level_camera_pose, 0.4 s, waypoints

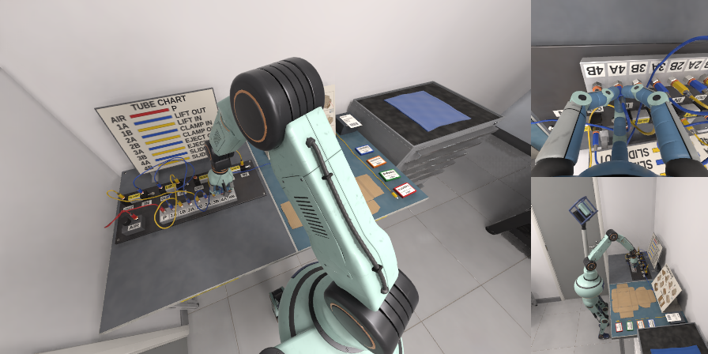R -190 640 414, -18 98 3, -97 -18 16, 5, tips 0 -8 145, 10 6 146, -9 6 146. Base. Head -20 53. Camera 709, 0 80 60, 100 0 0
R453660353482598503403482516005t500500500i500500500m500500500 B500500500 E500500

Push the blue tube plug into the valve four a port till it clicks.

R453664353483598503403483516041t500529478i464478464m539477461
